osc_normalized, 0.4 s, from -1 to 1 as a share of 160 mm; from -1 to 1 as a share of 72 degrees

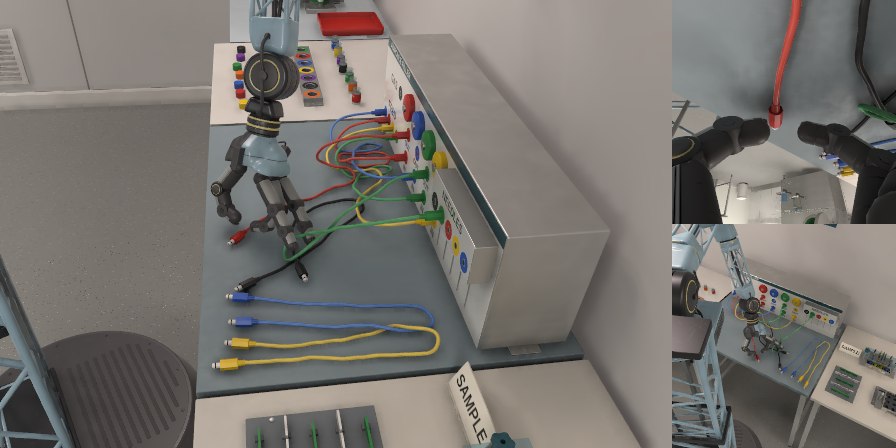R 377 -223 882, -36 -21 -91, 42 -91 5, 26, tips 0 -26 158, 30 125 157, 0 23 160, -30 125 157. Camera 35 -1026 1566, 44 65 -62, 84 -54 3

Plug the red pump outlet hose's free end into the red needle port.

[-0.051, 0.033, -0.148, -0.002, 0.004, -0.008, 0.66, 0.000, 0.000, 0.000, 0.000, 0.000, 0.000, 0.000, 0.000, 0.000, 0.000, 0.000, 0.000]
